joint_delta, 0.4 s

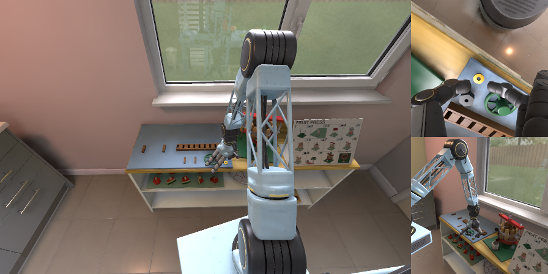R joints 17 42 4 121 -10 17 -109, 584 -122 39, 0 0 -100, -26 97 0, 31, tips 0 -28 157, 30 121 160, 0 25 160, -30 123 159. Torso joints 507. Camera 17 180 919, 66 -19 -72, -28 -96 0

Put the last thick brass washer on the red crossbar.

R499522496495495483502501t500500500i500504496m500501500r500503497
